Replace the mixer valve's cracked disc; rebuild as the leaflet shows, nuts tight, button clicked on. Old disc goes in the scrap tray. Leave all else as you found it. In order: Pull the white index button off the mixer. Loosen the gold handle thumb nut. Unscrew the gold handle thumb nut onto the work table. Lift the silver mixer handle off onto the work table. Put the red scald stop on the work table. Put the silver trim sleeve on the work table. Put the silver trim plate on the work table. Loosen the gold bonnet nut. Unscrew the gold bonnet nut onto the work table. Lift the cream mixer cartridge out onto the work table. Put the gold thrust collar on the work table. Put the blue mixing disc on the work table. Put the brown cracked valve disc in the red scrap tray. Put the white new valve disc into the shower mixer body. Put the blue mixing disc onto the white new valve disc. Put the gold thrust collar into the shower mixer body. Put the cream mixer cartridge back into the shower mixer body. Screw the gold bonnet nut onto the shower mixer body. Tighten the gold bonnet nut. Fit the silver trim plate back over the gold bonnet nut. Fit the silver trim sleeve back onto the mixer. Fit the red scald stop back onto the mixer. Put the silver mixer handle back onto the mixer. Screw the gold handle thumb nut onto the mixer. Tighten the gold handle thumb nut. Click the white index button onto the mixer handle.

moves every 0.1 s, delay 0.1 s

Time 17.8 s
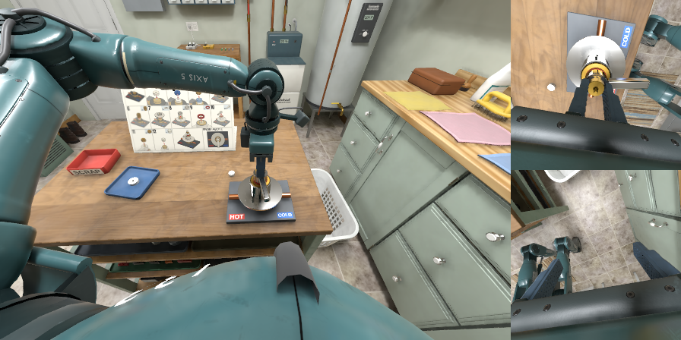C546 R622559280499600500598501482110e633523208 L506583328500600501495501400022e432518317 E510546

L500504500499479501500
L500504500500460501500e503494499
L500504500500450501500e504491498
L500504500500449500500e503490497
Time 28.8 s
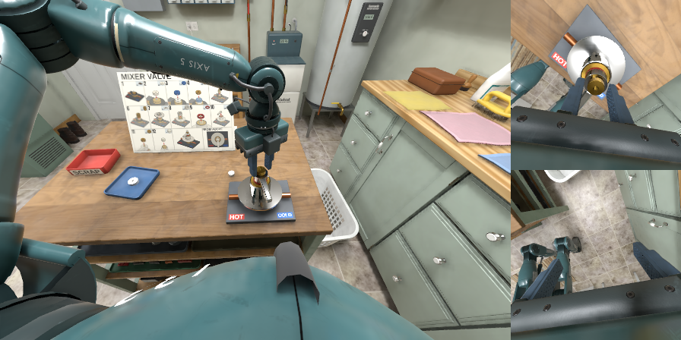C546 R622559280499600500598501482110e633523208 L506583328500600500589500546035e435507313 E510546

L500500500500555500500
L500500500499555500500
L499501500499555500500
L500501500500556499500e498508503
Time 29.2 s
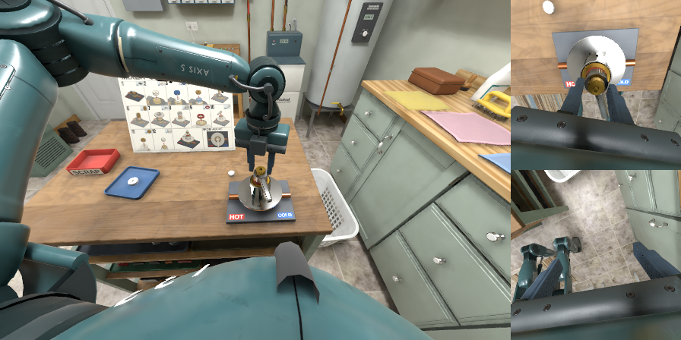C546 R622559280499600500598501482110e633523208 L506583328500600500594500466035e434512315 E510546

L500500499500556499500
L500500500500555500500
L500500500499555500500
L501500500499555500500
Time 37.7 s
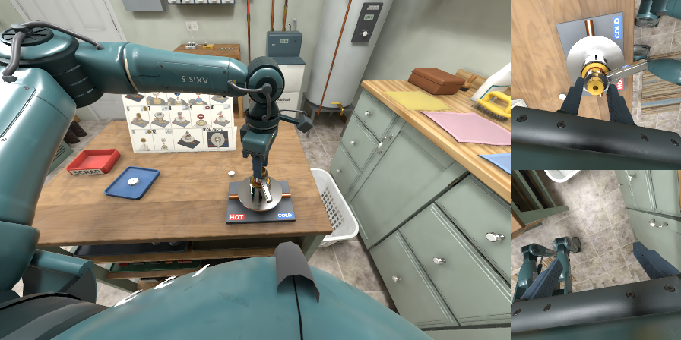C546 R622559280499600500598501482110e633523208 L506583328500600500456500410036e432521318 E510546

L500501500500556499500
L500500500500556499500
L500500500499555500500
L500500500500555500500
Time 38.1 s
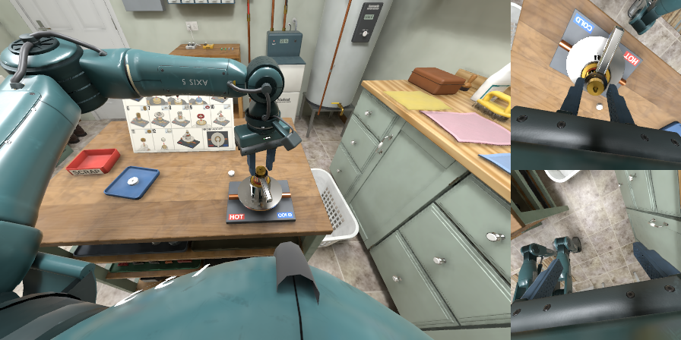C546 R622559280499600500598501482110e633523208 L506582328500600500404500472036e431524318 E510546

L500500500500556500500e500504501
L500500500500555500500
L500500500499555500500
L500500500499556500500
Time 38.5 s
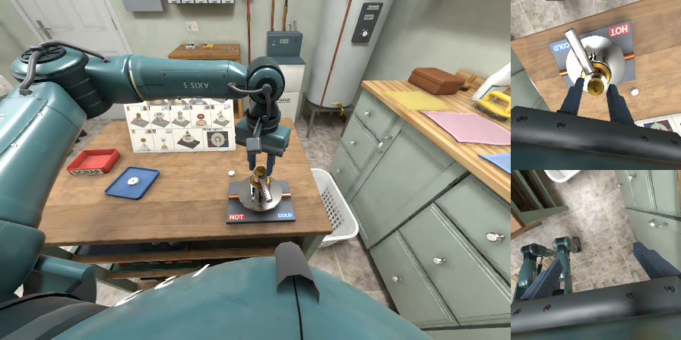C546 R622559280499600500598501482110e633523208 L506583328500600500415500552036e431527319 E510546

L500500501500552500500e499502500
L500500500500532500500
L500500499500512500500
hold
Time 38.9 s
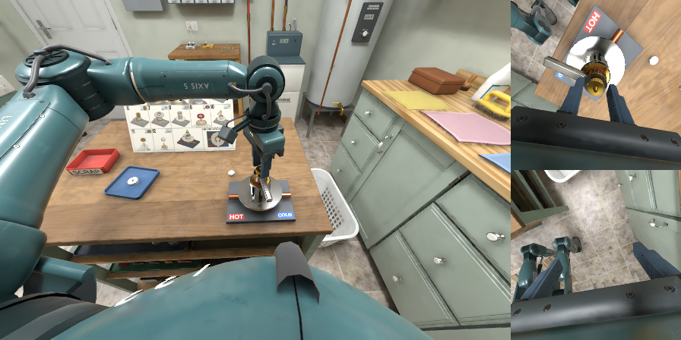C546 R622559280499600500598501482110e633523208 L506582328500600500459500591036e431528319 E510546

L500500500500499500464
hold
hold
hold
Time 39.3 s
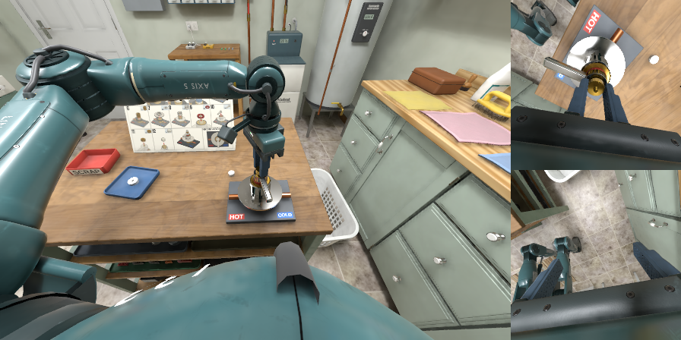C546 R622559280499600500598501482110e633523208 L506582328500600500459500591023e431528319 E510546

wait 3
L500502500
L500503500500497500500
L500504500500477500500
L500504500500456500500
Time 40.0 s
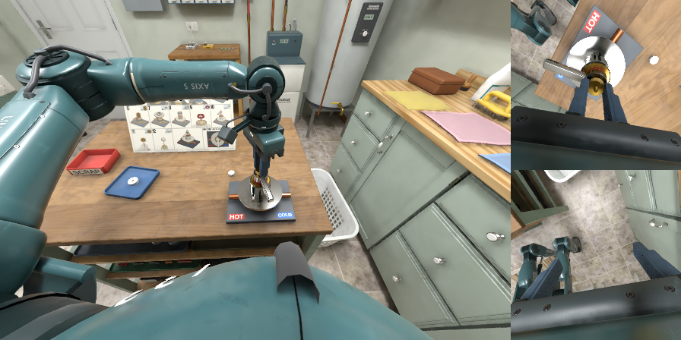C546 R622559280499600500598501482110e633523208 L506582328500600501458499591022e431528319 E510546

L500504500500446500500
L500504500500444500500
L500504501500444500500e500494499
L500504501500444500500e501492499
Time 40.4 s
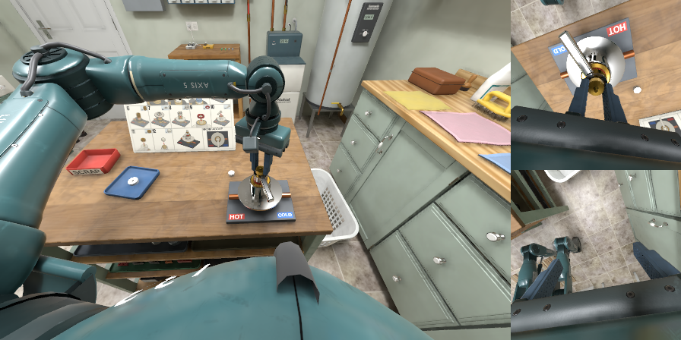C546 R622559280499600500598501482110e633523208 L506582328500600500408500540022e431527319 E510546

L500504500500444501500
L500504500501444501500
L500504500501444501500
L500504501500444501500
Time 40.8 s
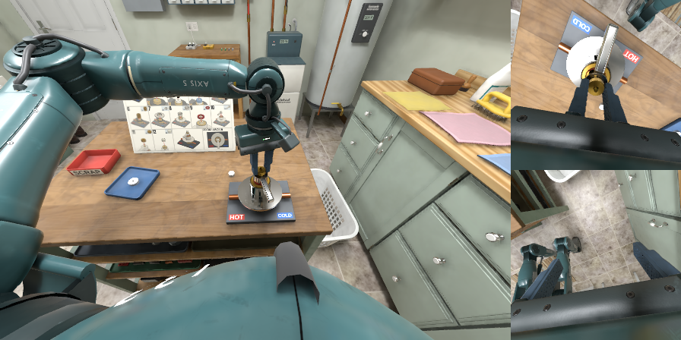C546 R622559280499600500598501482110e633523208 L506583328500600500409500459022e431524319 E510546

L499504501500444500500e501493498
L499504500500443501500
L500504500500443501500
L500504500500444501500
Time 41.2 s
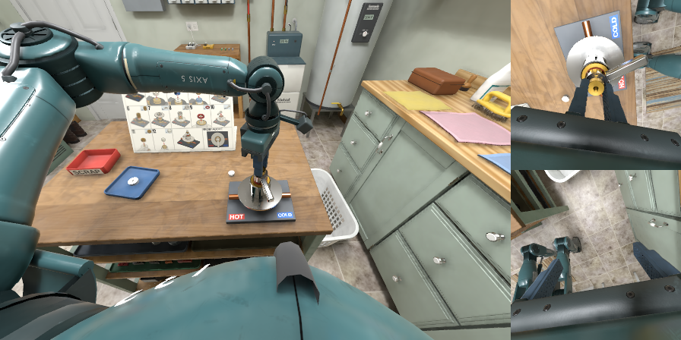C546 R622559280499600500598501482110e633523208 L506582328500600500469500405022e432521318 E510546

L500504500500444501500
L500504500500444501500
L499504500500444501500e503491498
L499504500500444501500e502489497
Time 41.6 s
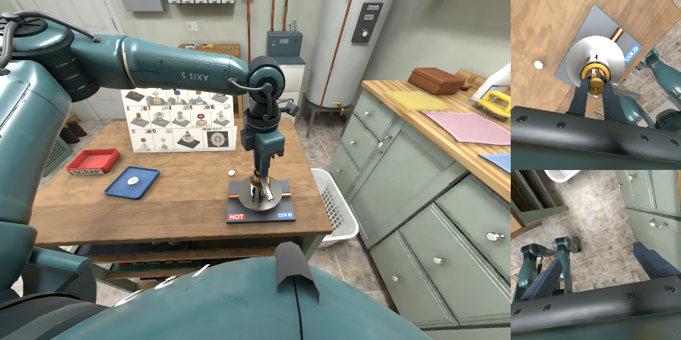C546 R622559280499600500598501482110e633523208 L506582328500600500550500413022e432518317 E510546

L500504500500444501500e503490497
L500504500500444501500
L500504500500444501500
L500504500500444501500
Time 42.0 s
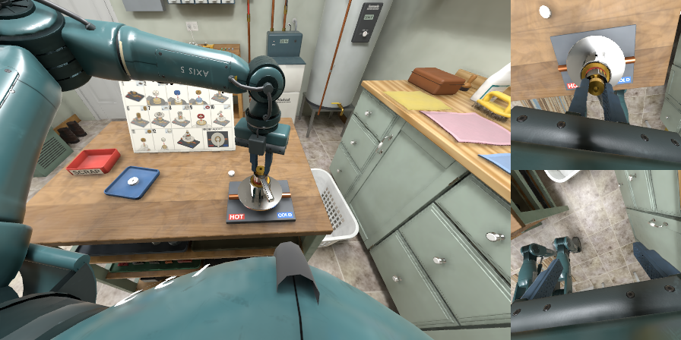C546 R622559280499600500598501482110e633523208 L506582328500600500598500478022e433514316 E510546

L499504500500443501500
L499504500500444501500
L500504500500444501500e506487496
L500504500500444501500
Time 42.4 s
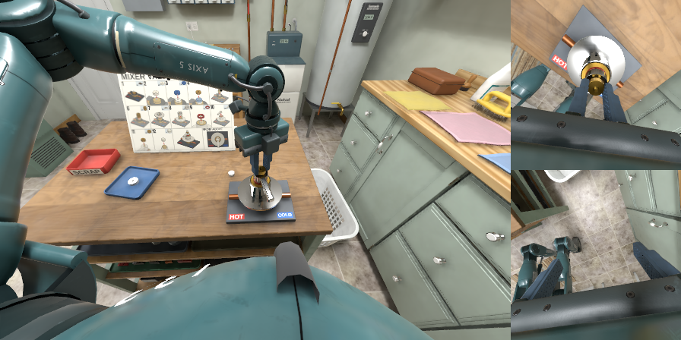C546 R622559280499600500598501482110e633523208 L506582328501600500582499558022e434510314 E510546

L499504500500444501500
L499504500500448501500
L500504500500467501500
L500504500500487501500
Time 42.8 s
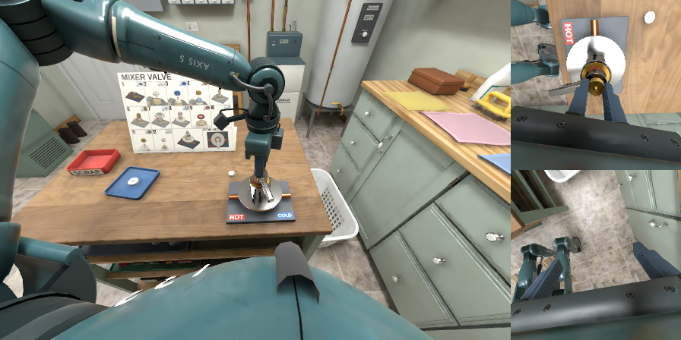C546 R622559280499600500598501482110e633523208 L506583328501600501515499599022e436504312 E510546

hold
hold
L499502500499500500500
L499500500499500500513
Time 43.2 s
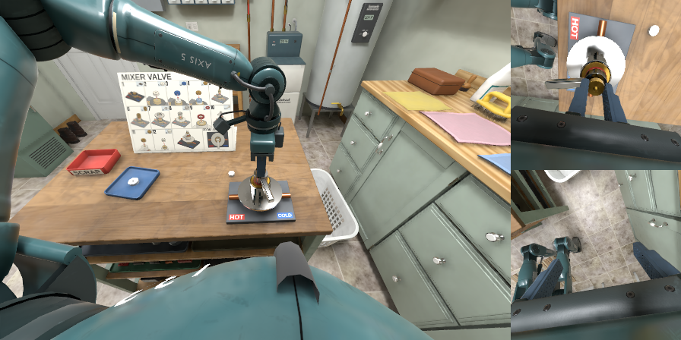C546 R622559280499600500598501482110e633523208 L506583328500600501503499600022e437504312 E510546

hold
L500500500
hold
L500500500500504500500
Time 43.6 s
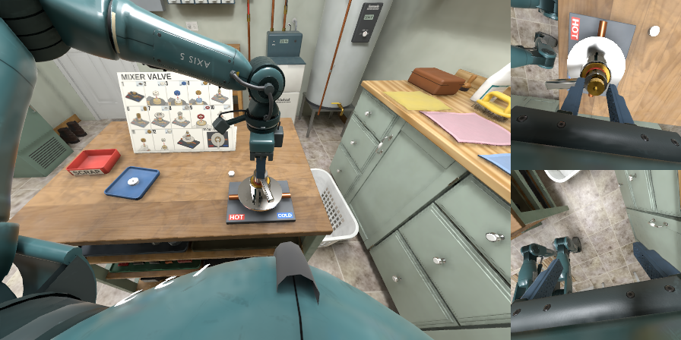C546 R622559280499600500598501482110e633523208 L506583328500600500503500600035e437504312 E510546

L500500500500523500500
L500500500500544500500
L500500500500554500500
L500500500500555500500
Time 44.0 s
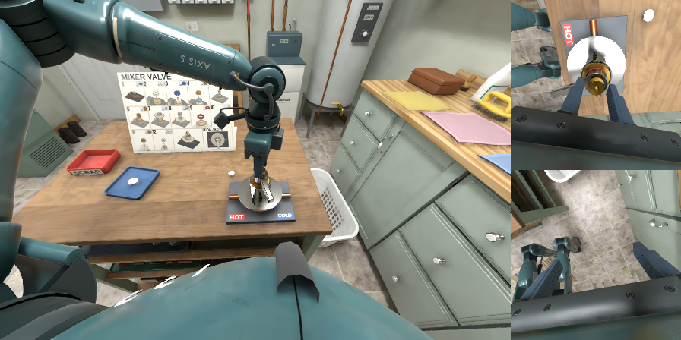C546 R622559280499600500598501482110e633523208 L506583328500600500536500593035e436506313 E510546

L500500500499555499500
L500501500499556500500e496509503
L500501501500556500500
L501500500500555499500
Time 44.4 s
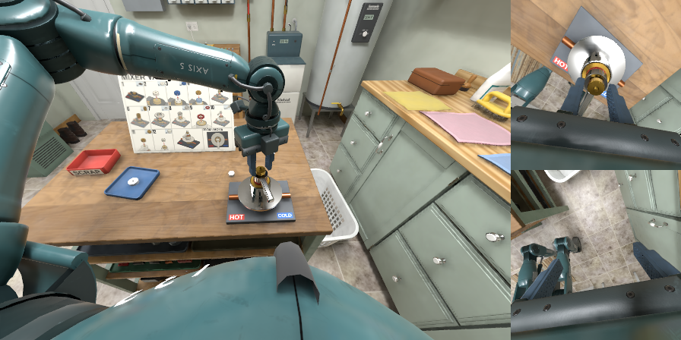C546 R622559280499600500598501482110e633523208 L506583328500600500593500536035e434511315 E510546

L500500500500555499500
L499500500500556500500
L500500500500556500500
L500500500499555500500e499507502
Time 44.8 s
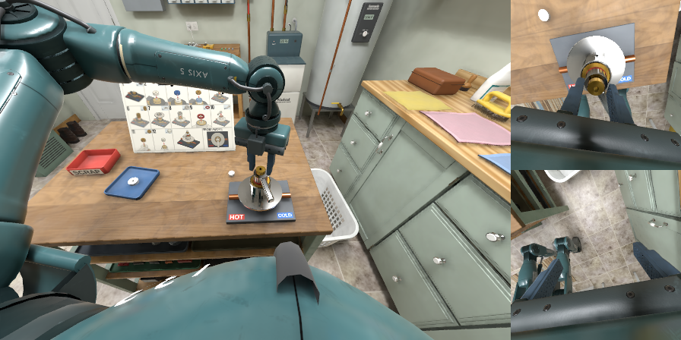C546 R622559280499600500598501482110e633523208 L506582328500600500589500454035e433516316 E510546

L500501500499555500500
L501500500499556499500
L500500500500556499500
L500500500500555500500e498504501
